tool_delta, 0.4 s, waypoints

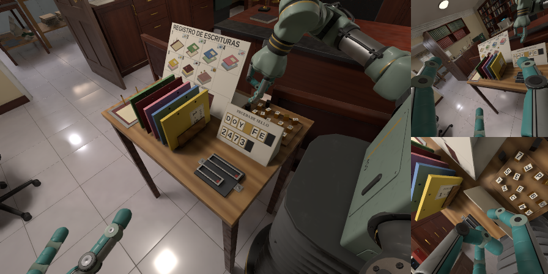R 112 375 519, -34 94 9, 78 34 -53, 35, tips 0 27 100, 22 12 147, -21 12 146. L -205 236 97, 6 7 100, 100 3 -7, 142, tips 0 82 147, 71 -41 147, -71 -41 147. Camera 1411, -6 73 68, 100 8 0

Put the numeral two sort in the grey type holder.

R534508523480503522501t500501502i499500500m500500500 L500500500
